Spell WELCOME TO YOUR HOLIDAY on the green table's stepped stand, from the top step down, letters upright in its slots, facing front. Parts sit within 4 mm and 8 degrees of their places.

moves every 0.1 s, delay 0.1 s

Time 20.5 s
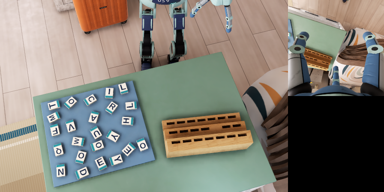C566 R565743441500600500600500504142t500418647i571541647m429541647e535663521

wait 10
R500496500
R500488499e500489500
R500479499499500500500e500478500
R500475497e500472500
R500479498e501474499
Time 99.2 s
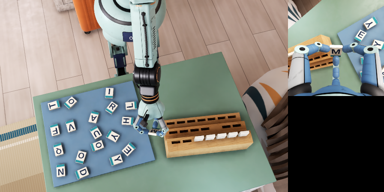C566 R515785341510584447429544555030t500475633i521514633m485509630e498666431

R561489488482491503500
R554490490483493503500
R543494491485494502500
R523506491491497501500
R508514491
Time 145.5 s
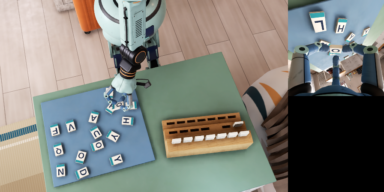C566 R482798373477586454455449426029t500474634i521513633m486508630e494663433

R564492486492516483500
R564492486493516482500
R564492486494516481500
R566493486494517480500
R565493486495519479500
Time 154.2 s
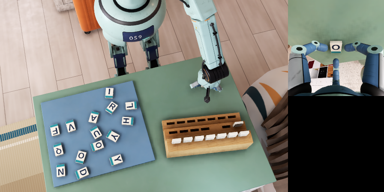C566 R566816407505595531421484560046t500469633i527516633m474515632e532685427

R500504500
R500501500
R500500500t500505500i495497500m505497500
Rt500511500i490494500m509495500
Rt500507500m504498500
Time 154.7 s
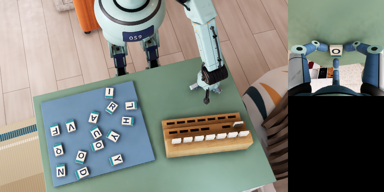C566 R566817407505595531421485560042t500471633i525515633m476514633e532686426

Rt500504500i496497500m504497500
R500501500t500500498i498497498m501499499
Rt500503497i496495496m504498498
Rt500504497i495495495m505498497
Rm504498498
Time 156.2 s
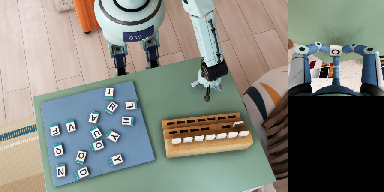C566 R567809404515596525422496563030t500474633i520514633m485509630e526678430

R508482463475504484500
R509480456471503491500i497492497
R511479452469502498500
R514479451468501502500
R515479449467502504500
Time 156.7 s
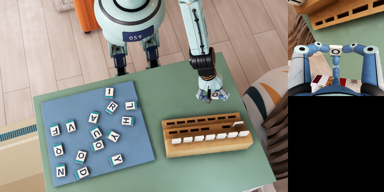C566 R573799380532592477427540556030t500474633i521513633m485509630e523670436

R515481450468503506500
R514483453469503508500
R512488463474504510500
R510494474481504511500
R506505483489503508500
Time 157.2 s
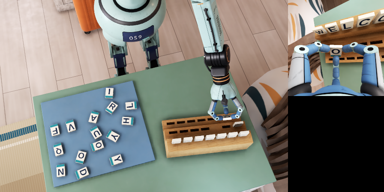C566 R579790355519571432423553534030t500474633i522513633m485509630e533677435

R503514490
R502512495
hold
hold
hold
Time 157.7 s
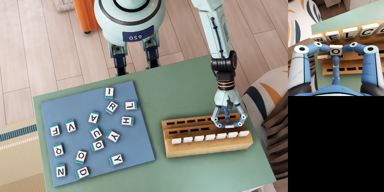C566 R580794351514567427421552532030t500474633i522513633m485509630e535681433

R500506501501499499500
R499512502501497499500
R498511500
R497507498497499500500
R497505501488500500500
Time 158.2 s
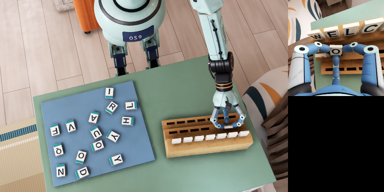C566 R580798351517567428420553530030t500474633i522513633m485509630e536684431

R498504505479500500500
R500504508475499501500
R501505509476499503500
R501503506484499502500
R500501502
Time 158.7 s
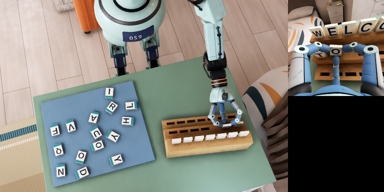C566 R579800354517537409419558508030t500474633i522513633m485509630e545695430

hold
hold
R501502503503500505500
R502503506506500509500
R502502504507500510500
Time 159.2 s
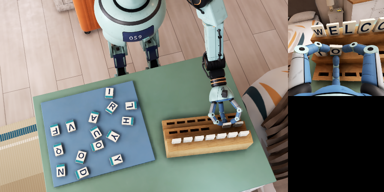C566 R579800355516538409416554508030t500474633i522513633m485509630e545694431

R502502501508500509500t500504498i497495498
R501502500507501506500t500501499i499498499
R501501500505501503500t500499500i501501500m499501500
R501501500503500502500t500497500i503502500m497502500
Rt500494500i505503500m495503500
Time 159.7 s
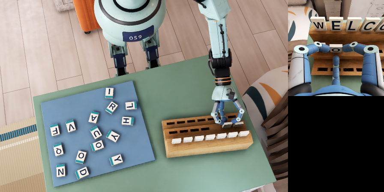C566 R580801356510549414411542514031t500474633i523513633m485509630e545691433

Rt500496500i503502500m492505502
Rm492504502
Rm494503502
hold
R500499501m498501501
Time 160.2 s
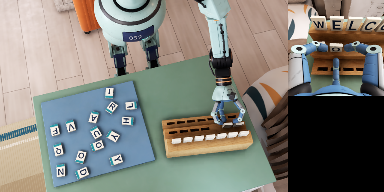C566 R580801356510550414410542514044t500469633i526515633m476514632e545691433

R499496504t500501500
R499491507i500500499
R499482510
R496477512502499500500t500499500i501501500m499501500
R480484505508494503500
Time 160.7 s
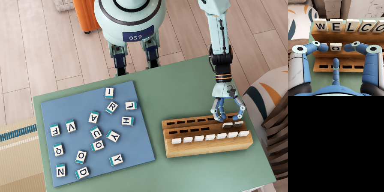C566 R579796359510550414410542514044t500470633i526515632m474515633e542684437

R460495496515489506500
R446501492519487508500
R440502492520487509500
R439503492518488509500
R438504492517489509500
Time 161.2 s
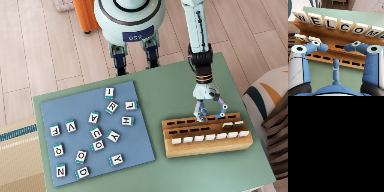C566 R555794357517574435404527505046t500469633i527516633m473516633e518671432

R439505492516491509500
R438505491515491509500
R439506492515490509500
R438507492515490509500
R437508492515490509500
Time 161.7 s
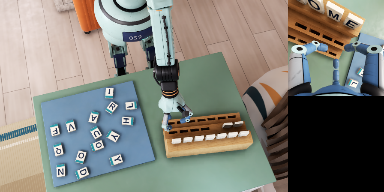C566 R522797353513592462401510491046t500469633i527516633m473516633e500670427

R439507492515489510500
R440507492516488512500
R441508492517487514500
R443509491519485516500
R446509491520485518500
